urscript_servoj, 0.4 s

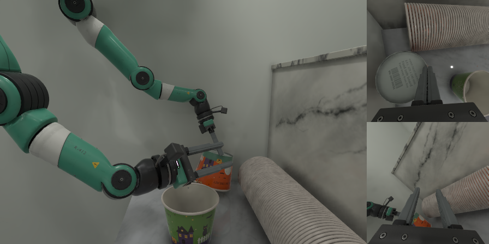R joints -12 19 37 -39 45 -100, 486 16 306, 78 62 5, 43 -49 -76, 40. L joints 26 34 44 -157 63 -25, 479 340 204, 41 -18 -89, 9 -97 24, 0. Torso joints 436. Base. Camera 486 -466 473, -19 97 -18, 98 19 -1
servoj([-0.2164, 0.3252, 0.6403, -0.6731, 0.7795, -1.7368]) # right
rq_move(127) # right
servoj([0.4540, 0.5991, 0.7716, -2.7433, 1.0958, -0.4414]) # left
rq_move(254) # left
set_torso([0.436])
set_base([0.000, 0.000, 0.0000])

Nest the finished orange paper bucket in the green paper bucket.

servoj([-0.2144, 0.3217, 0.6457, -0.6798, 0.7852, -1.7439]) # right
servoj([0.4523, 0.6198, 0.7512, -2.7394, 1.1159, -0.4269]) # left
rq_move(255) # left
set_base([0.000, 0.000, 0.0001])
